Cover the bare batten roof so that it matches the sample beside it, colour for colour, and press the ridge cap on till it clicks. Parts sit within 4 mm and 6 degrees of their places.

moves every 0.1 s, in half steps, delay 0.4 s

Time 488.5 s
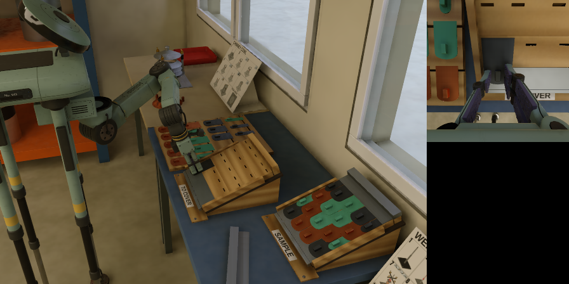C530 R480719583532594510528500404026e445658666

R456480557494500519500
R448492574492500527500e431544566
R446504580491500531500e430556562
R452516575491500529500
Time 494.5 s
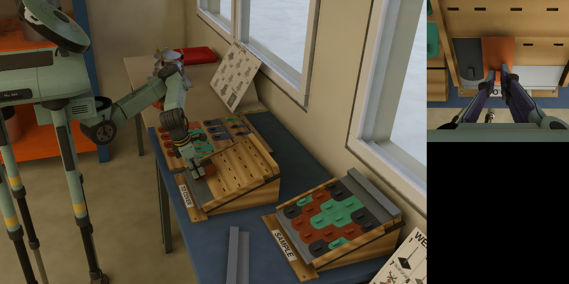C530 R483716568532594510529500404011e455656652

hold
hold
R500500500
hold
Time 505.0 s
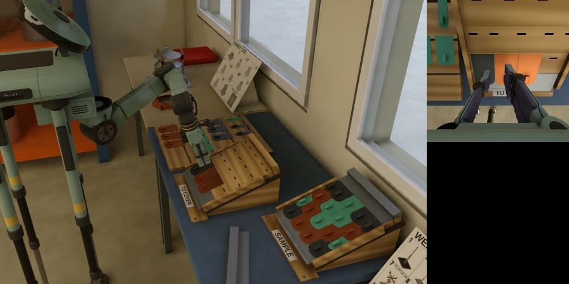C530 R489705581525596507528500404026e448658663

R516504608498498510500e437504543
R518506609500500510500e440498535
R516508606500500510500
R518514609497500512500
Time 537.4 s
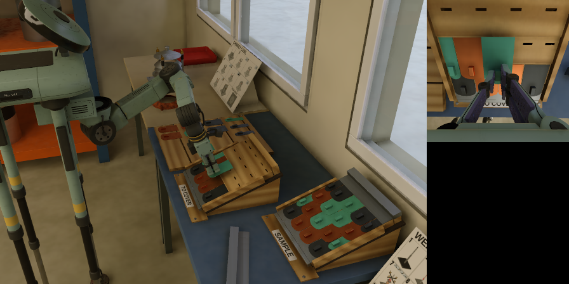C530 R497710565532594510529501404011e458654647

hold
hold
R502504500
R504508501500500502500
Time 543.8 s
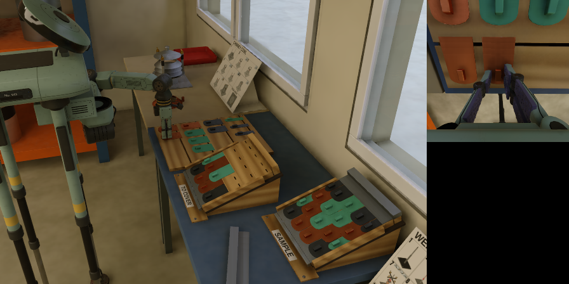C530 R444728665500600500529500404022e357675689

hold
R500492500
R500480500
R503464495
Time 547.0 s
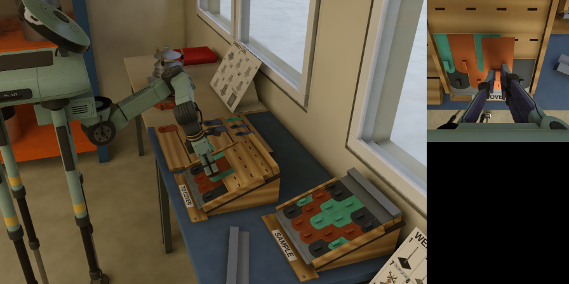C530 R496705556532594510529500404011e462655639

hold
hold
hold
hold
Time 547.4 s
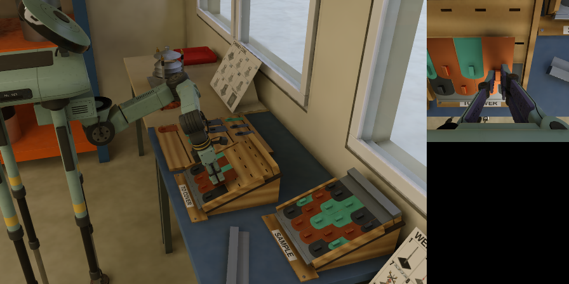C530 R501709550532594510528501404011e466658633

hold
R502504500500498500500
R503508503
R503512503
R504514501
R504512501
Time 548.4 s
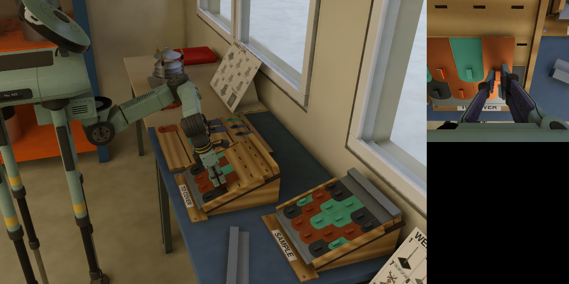C530 R503713551532594510529500404011e466660633

R500500500500500500515
hold
hold
hold
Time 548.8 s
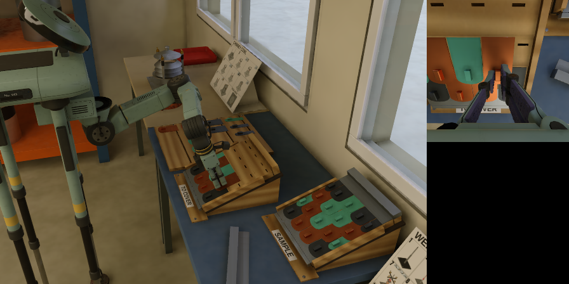C530 R503714551532594510529500404011e466660634

hold
hold
R498492500
R492478498
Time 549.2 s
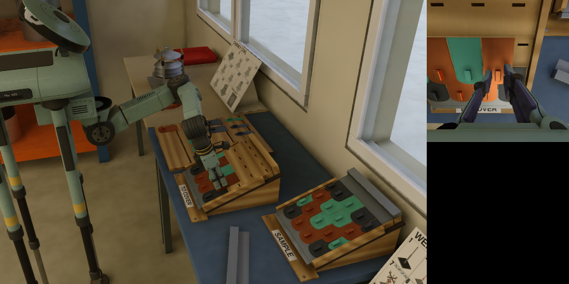C530 R503714551532594510529500404026e466660634

R488462507
R484448523
R486446550500500502500
R492456580499500504500
R499470600499500506500
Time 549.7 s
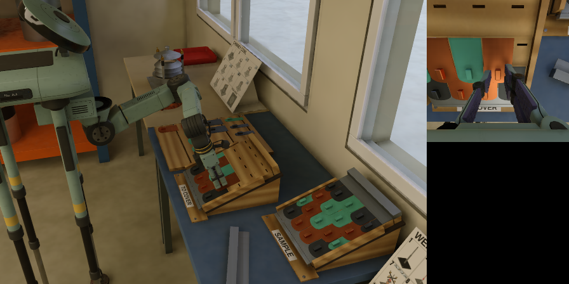C530 R502712551532594510529500404026e466659633

R504482606498500508500e456518584
R506492606498500508500e455526580
R510498609498500508500
R510502609500502508500
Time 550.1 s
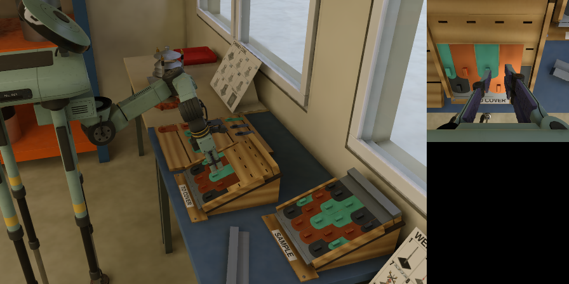C530 R500701561532594509529500404026e460655643

R510504605500502508500
R510506607498500508500
R512508608498500508500e439502551
R511510609498502508500e439496543
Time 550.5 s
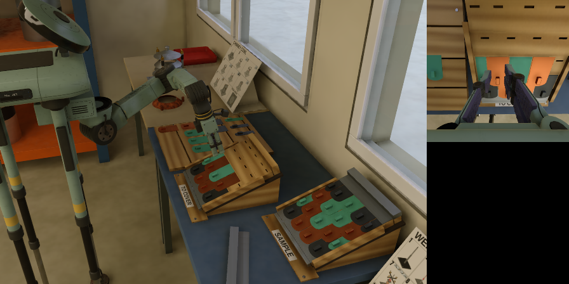C530 R502698588526596507528499404026e447661665

R512512608500502508500
R514514608498500508500
R514514606498500508500
R512516608500500508500
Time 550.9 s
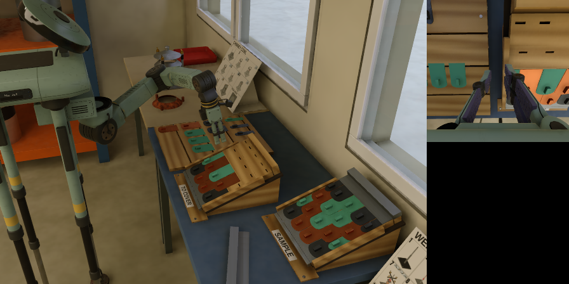C530 R504700611520598505527500404026e434663676

R514516608501502506500e463492516
R515518602499502506500e471490512
R514518606499500506500
R514520606498500508500
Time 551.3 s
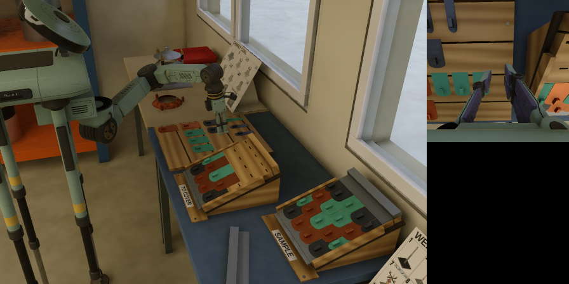C530 R507702631515599503526499403026e428666681

R515520604498502508500
R515522604501502506500
R515524604501500506500
R517524603501500506500
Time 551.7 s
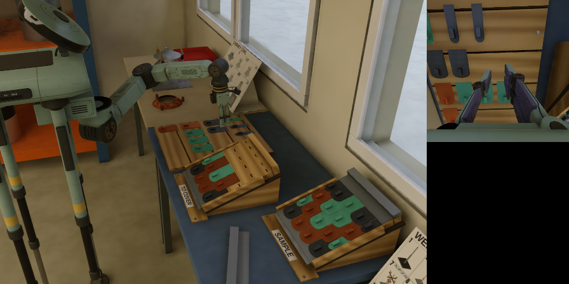C530 R510706655510600502525500403026e422667684

R516526598501502506500
R514526591
R514524579501500502500
R513524567
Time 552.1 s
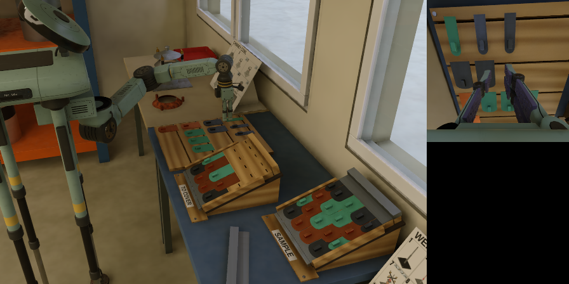C530 R514712681503600500524499403026e425670684

R510524554
R508522537
R506520518
R503516505
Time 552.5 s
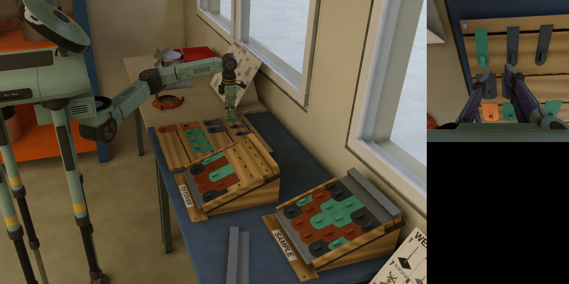C530 R517717698500600499524499403026e430672682

R502508500
hold
hold
hold
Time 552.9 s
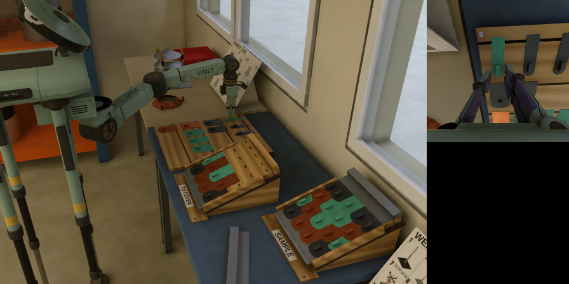C530 R518722707500600500524500403026e434675680

hold
R500506498
R500512498
R500518498
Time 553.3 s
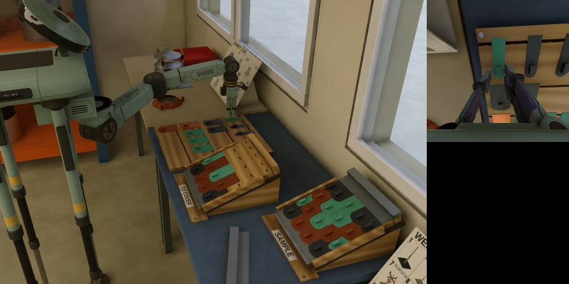C530 R519723707500600500524500403026e433675680

R500518500
R500516500
R500512500
hold
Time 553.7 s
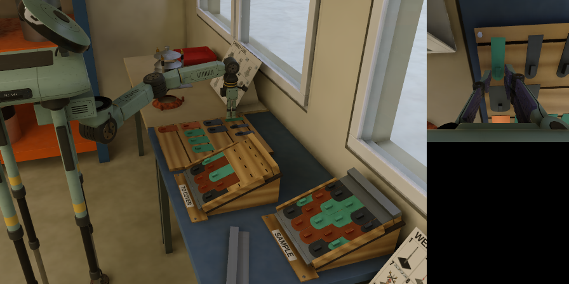C530 R519725707500600500524500403026e433676681

hold
hold
R500500500498500500474
hold
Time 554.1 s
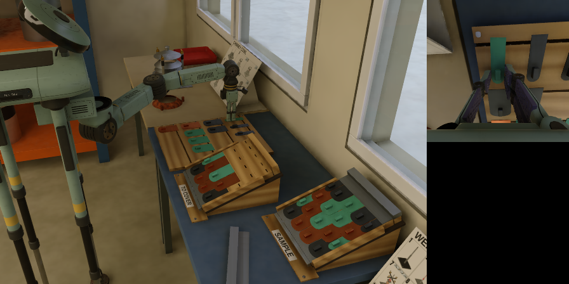C530 R519727707500600500524500403026e433677681

hold
hold
hold
hold
hold
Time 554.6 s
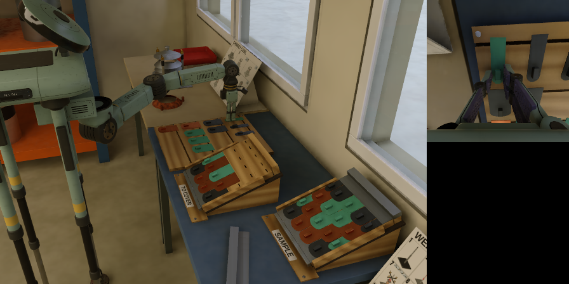C530 R519727707500600499524499403018e433678681

hold
R500492500
R500476500
R499460487
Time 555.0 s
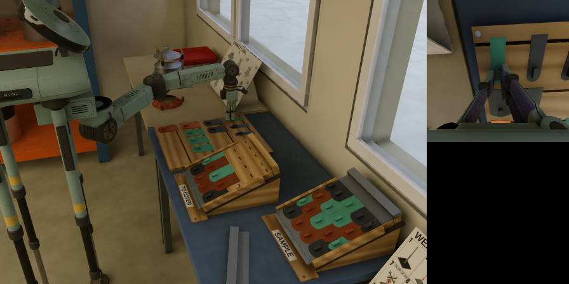C530 R519727707500600499524499403011e433678681

R495448468
R490448444
R488456417500500498500
R486462400501500496500
R484468394501500496500
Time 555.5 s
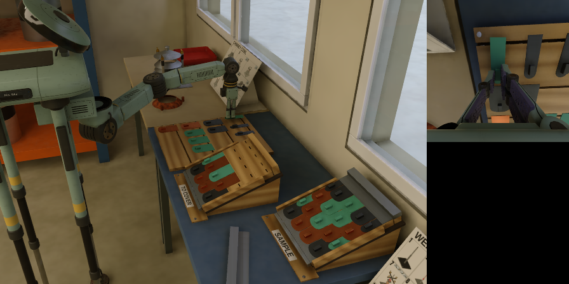C530 R518721705500600500524500403011e432674681

R484470394499500496500
R487470390499498496500e487494503
R486472392499498494500e494492501
R487474390499500494500
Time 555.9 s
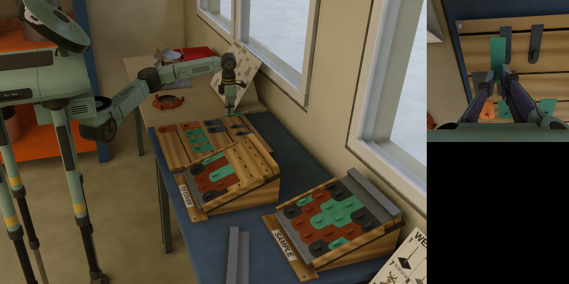C530 R515712686503600501524501403011e425669684

R486476392499498494500
R489476391499498494500
R488478392501500494500
R488478392501500494500
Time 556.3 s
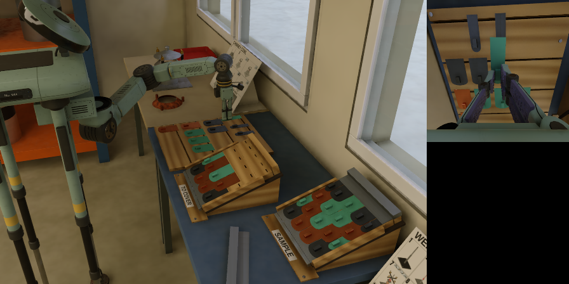C530 R512706663507600503524501403011e423666684

R487478388500498492500
R487480390500498492500
R489482391501500494500
R490484391501500494500e541478464
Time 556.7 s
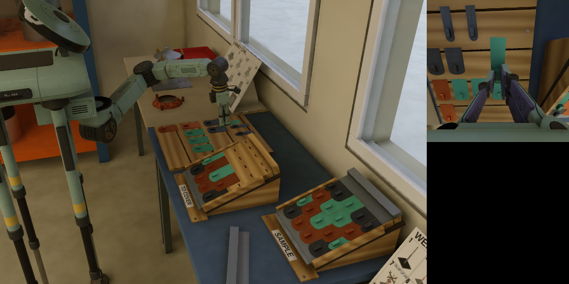C530 R509701643512599504525501403011e425662682

R489484391500500492500
R488486392500500492500
R489488391502500492500e555488447
R491490389502498492500e567502440
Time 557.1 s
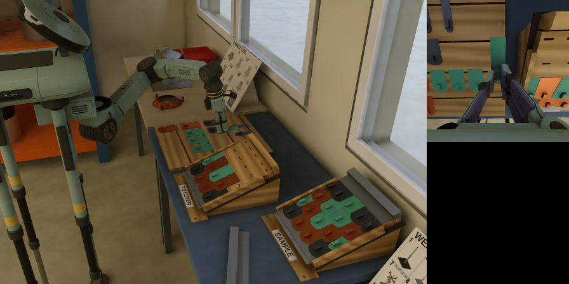C530 R506697618517598505526501403011e431656676

R493494390501498494500e561494434
R491496387501500494500e552480426
R492498391502500492500e555496422
R495502390500500492500e558510419
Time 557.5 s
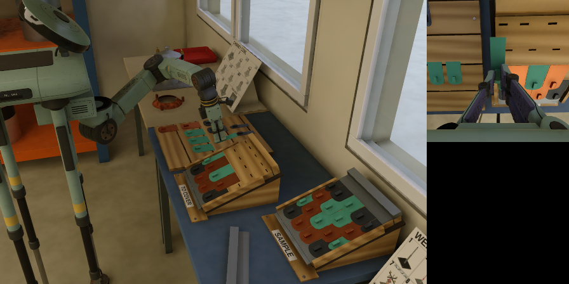C530 R503693594523597507526500404011e441651665

R497512390500498492500e551506413
R501520391e542498407
R505530407501500496500e534502417
R510542422501502496500e528512433
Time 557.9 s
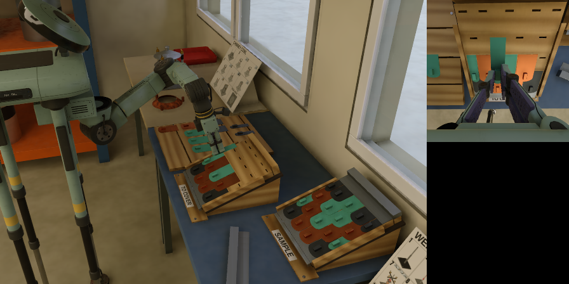C530 R501693567528595509527500404011e457650644

R513548445e523520454
R515548473
R514544491498500500500
R511534498
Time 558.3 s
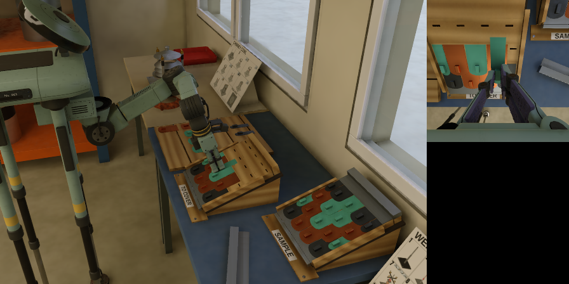C530 R501698545532594510528501404011e465651625

R506520501
hold
hold
hold
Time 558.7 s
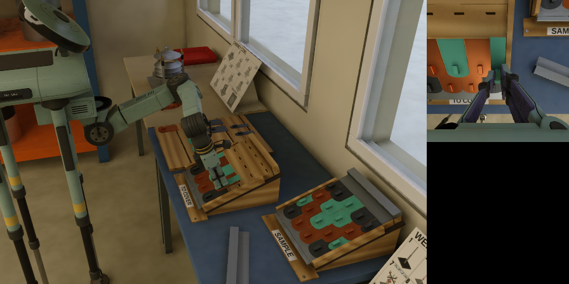C530 R504707539533594510528500404011e468655622

hold
hold
R504504501
R506508501500498500500
R506512501
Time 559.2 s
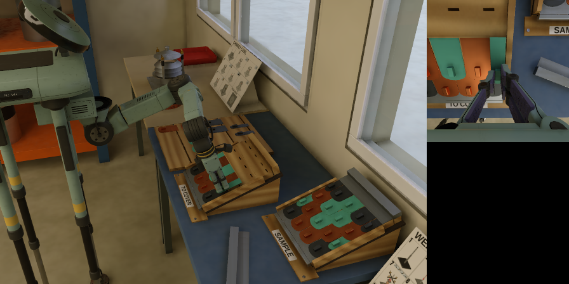C530 R505710539533594509528500404011e468656623

R504514501
R502510500
R502506500
hold
hold
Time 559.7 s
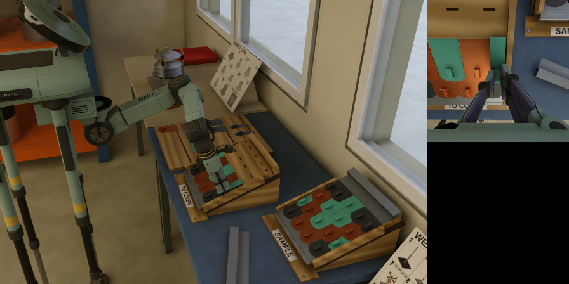C530 R506711540532594510529500404011e468657622

hold
R500500500500500500515
hold
hold
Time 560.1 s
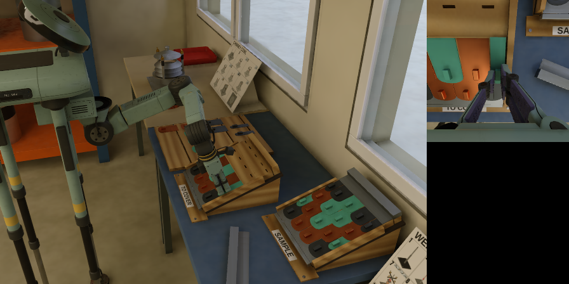C530 R506713540533594510529500404011e469657623

hold
hold
hold
R496492499
